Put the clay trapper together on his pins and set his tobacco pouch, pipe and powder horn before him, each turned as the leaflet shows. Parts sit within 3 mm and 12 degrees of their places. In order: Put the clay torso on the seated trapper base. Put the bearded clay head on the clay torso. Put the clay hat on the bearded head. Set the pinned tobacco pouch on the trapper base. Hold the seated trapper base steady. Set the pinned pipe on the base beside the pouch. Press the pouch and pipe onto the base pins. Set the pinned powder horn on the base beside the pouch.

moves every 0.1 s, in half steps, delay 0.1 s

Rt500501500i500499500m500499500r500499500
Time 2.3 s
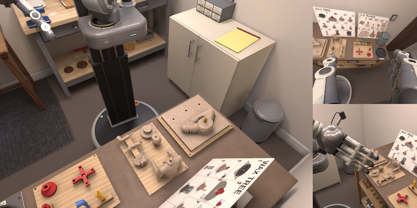C550 R399575379526566430413484453152t500408676i530590678m500590678r470590678e448487486

R508504497t500509500i500491500m500491500r500491500
R521510490t500507501i500499500m500499500r500499500
R540520483502498498500t500509503i500496501m500496501r500496501
R557530475504498498500t500502499i500496499m500496499r500496499
R572538468506498499500i500496500m500496500r500496500
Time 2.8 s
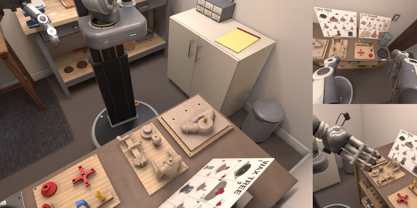C550 R405579376527567431413486452146t500416678i530585679m500585679r470585679e448487486

R585544464506498499500i500497499m500497499r500497499
R591548461506498501500t500501499i500497500m500497500r500497500
R593550461510498501500t500502500i500500499m500500499r500500499
R595550461512498501500t500509502i500496501m500496501r500496501
R596550459510498501500t500501500i500499500m500499500r500499500
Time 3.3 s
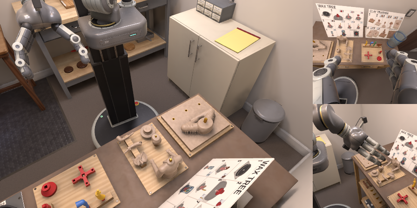C550 R430592365529572437414490449138t500418676i530580678m500580678r470580678e447487483

R594552459508498501500t500505501i500496501m500496501r500496501
R591554461504498498500t500497499i500501500m500501500r500501500
R585552464500498496500t500503500i500498500m500498500r500498500
R576548469497498494500t500497499i500501499m500501499r500501499
R572546470497498494500t500498499
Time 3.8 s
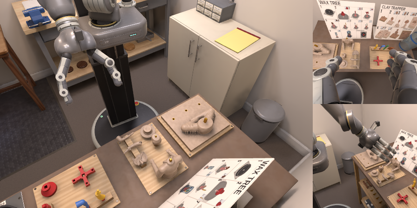C550 R455607355531575442415494447132t500422677i530577679m500577679r470577679e442486467

R574550469498498496500
R581554463500498498500
R581556463502498498500
R576556467504498498500
R574562469
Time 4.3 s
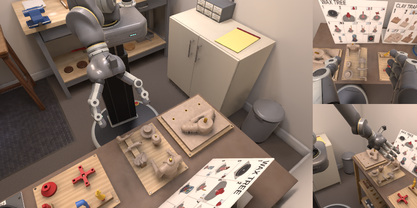C550 R476622346534575444416497445136t500419676i530578678m500578678r470578678e441489444

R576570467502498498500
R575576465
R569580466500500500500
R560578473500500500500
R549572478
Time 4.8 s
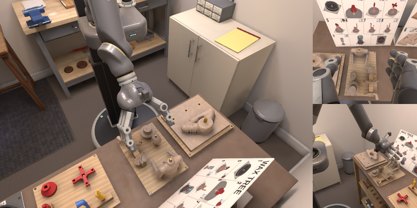C550 R497642337536577447417500444136t500419676i530578678m500578678r470578678e455500419

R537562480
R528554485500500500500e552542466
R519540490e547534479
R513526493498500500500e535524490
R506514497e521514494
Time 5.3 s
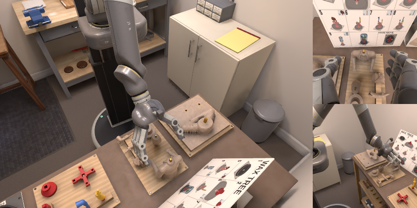C550 R506657333536577447417500444136t500419676i530578678m500578678r470578678e469512408

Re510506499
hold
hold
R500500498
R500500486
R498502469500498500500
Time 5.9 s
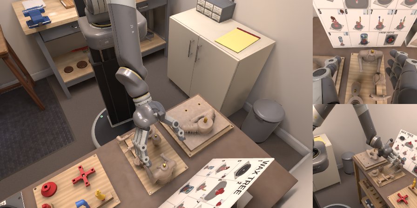C550 R506658333536576447417500444136t500419676i530578678m500578678r470578678e472514407

R498508451500496500500
R497518445
R499540462500498500500
R500558482e509548461
R500566496
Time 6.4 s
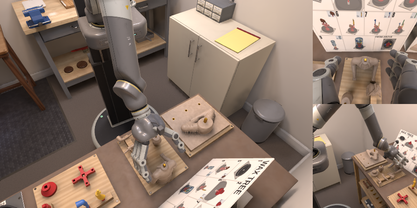C550 R506663322537577448418500442136t500419676i530578678m500578678r470578678e469521399

R498566500
R500558502
R500550502
R500536500
R498524500
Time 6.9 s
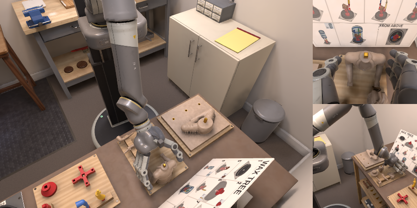C550 R506680321537577448419500442136t500419676i530578678m500578678r470578678e475535391

R500512500
hold
hold
hold
Rt500509500i500491500m500491500r500491500
Rt500513500i500487500m500488500r500488500
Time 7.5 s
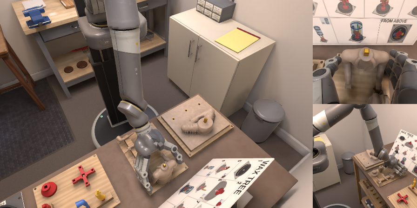C550 R506684321537576447418500442136t500419676i530578678m500578678r470578678e477537390

Ri500488500m500488500r500488500
Rt500507500i500489500m500489500r500489500
Rt500499501i500500501m500497501r500499501
Rt500505502i500499501m500494501r500499501
Rt500512503i500498501m500492502r500498501
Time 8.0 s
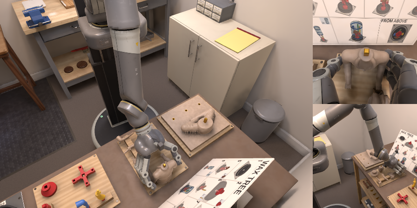C550 R506684321537577447418500442119t500427676i530563678m500569678r470563678e476537390

hold
Rt500516501i500492500m500487501r500492500
Rt500515500i500493500m500485501
R498494498i500494500m500483501r500494500
R498480500t500514500i500496500m500481501r500495500e487482505
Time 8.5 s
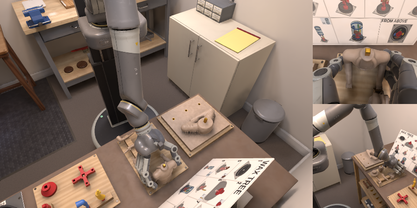C550 R506684321537576448419500442117t500431677i530558679m500571678r470558679e476537390

R503458504
R510436513
R528428534
R550434556
R566444574500502500500
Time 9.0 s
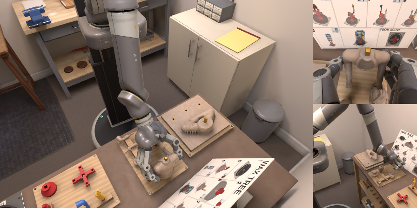C550 R508672324537576447418500442117t500430676i530556679m500570678r470557679e475527397

R573452583e551456577
R567460577e544464572
R555468563
R548472554500502500500e546480568
R544476552e557488579
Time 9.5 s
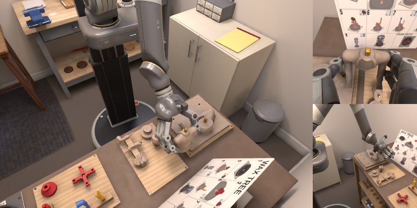C550 R526660344537576447418500443117t500430676i530556679m500570678r470557679e488515416

R548478554e560494588
R548480554e558498590
R546480554e553502593
R548486556e551508595
R551492561i500499500r500498500e549514597
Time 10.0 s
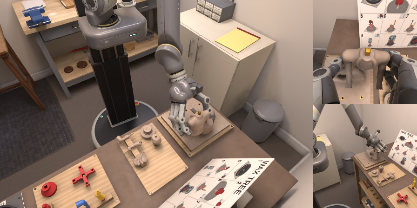C550 R539654359537577447417500444117t500430676i530556679m500570678r470557679e503513440

R548496556e542518588
R541498547e531518574
R528504532e526520551
R516510520e520520533
R507514511e518520518
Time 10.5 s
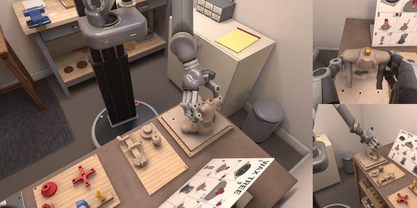C550 R551654373536576447417500444117t500430676i530556679m500570678r470557679e513517461

R503516504e517520510
R500508502
R498502502
hold
hold
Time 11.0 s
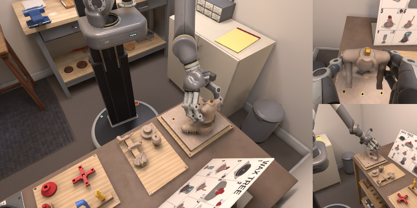C550 R552657374536576447417500444117t500430676i530556679m500570678r470557679e516521463

R500500500
R500504500e509510509
R500506502e511514511
R500506502e509512509
R498502500500502500500
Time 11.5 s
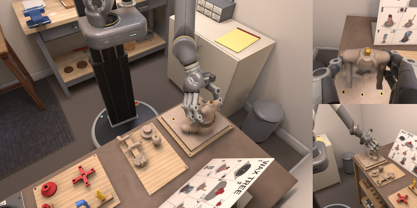C550 R552659374536576447418500443116t500430676i530556679m500570678r470557679e518523465

hold
hold
hold
hold
R500506502
R498514502e515520508
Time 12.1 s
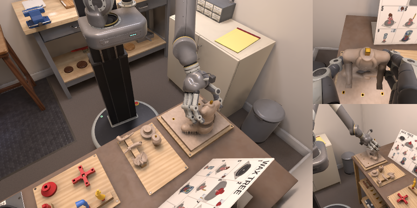C550 R552659374536577447417500444116t500430676i530556679m500570678r470557679e519524465

R498516500e519526512
R500516500e517526512
R500514502e513522510
R498512500e513520510
hold
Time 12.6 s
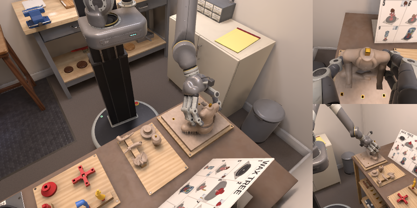C550 R552664374536577447417500444117t500430676i530556679m500570678r470557679e523530468

hold
R500500500
hold
R500502500t500512501i500500499m500483501
Rt500507502i500510500m500488502r500509501
Rt500495503i500528499m500500503r500530498
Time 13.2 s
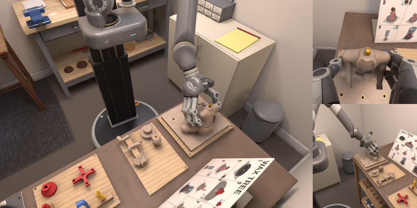C550 R552665374536576446417500444116t500430676i530556679m500570678r470557679e524532469

Rt500483501i500548492m500511502r500552488
Rt500478499i500554482m500515501r500554480
Ri500534485r500535483
Rt500492498i500516489m500510498r500518488
Rt500496499i500506495r500507494
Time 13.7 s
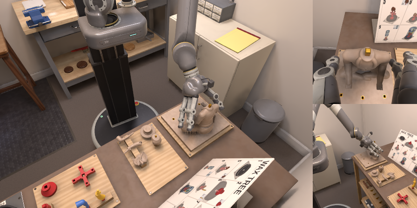C550 R552665374536576446417500444151t500410677i530616665m500585680r470617663e524532469

Rt500499499m500504499
R498496502t500503500i500510491m500497500r500502498
R493486509t500512500m500488500e494490515
R488472517t500511500e488484533
R478456530t500510499i500504496m500490499e478474550
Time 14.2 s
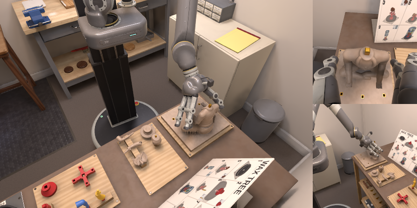C550 R551664375536576446417500444149t500412677i530621661m500584679r470624657e524531470

R469444537t500508499m500490499e468464563
R454436535500502502500t500507499m500489499e463462570
R437442525498506504500t500506500m500488500e461462560
R423476491495512507500t500507500m500487500e487490525
R415514456495516511500t500508500m500487501e523528491
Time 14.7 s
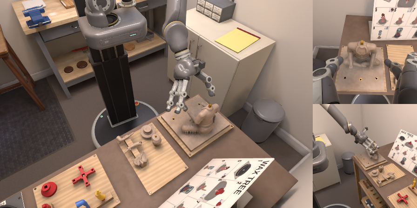C550 R540649383534576445416499446117t500425676i530620661m500566678r470625657e515521486

R413532437494518513500t500508499m500488500e544548473
R413534437495518511500t500509500m500488500e546554465
R412534443495518511500t500509500m500488500e544562465
R416536446495516511500t500509500m500488500e548580473
R427538451495514509500t500510500m500495500e545586477
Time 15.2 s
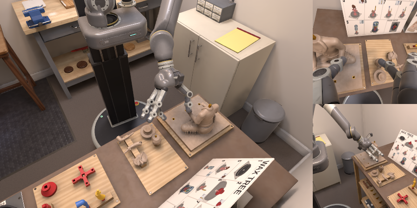C550 R516656368517576438409487460088t500436676i530620661m500548678r470625657e525533479

R441540459497512508500t500510500m500495500e538578472
R453540470497508506500t500510500m500497500e528566471
R466538480497506506500t500511500
R481530490t500512500
R490522497t500501499i500505496m500495499
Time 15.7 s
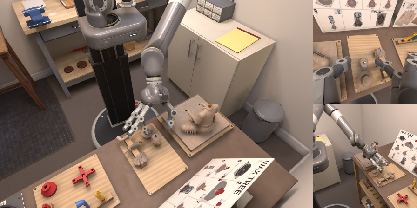C550 R500667358505575434407480469066t500450676i530620661m500540678r470625657e534553471

Rt500505499i500502498m500489498r500495504
R498502500t500501500i500505496m500499500r500501500
Rt500508499i500502498m500494499r500498502
Rt500503500i500505496m500506501r500503498
R500502500i500505496
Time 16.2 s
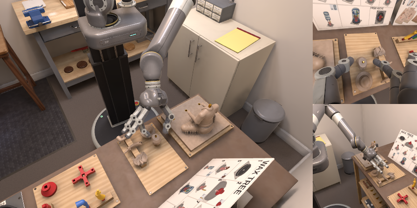C550 R499670357505575434407479470053t500457676i530621661m500534677r470623658e535557470

R500514500
R500526500i500501498e511546511
R500536500i500501499e512562514
R502540500i500503497e511558511
R500532500i500503497e505546505
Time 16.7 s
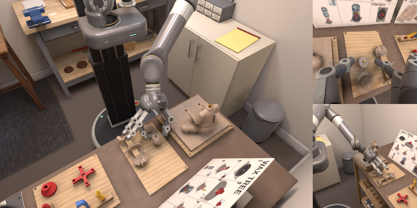C550 R499675357504575434407479470056t500459675i530622660m500538678r470625657e537566472

R498522500i500504497e504526502
R500510500
Ri500502498
Ri500501499
hold
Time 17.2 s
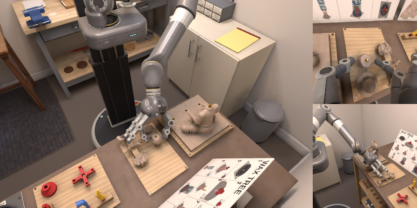C550 R499680357505575434407479470056t500459675i530625657m500538678r470625657e538572473

Rt500503500m500496500
Rt500511500m500488500
Rt500511500
Rt500511500m500495500
Rt500500501m500496500
Rt500501500i500498501m500496499r500499501
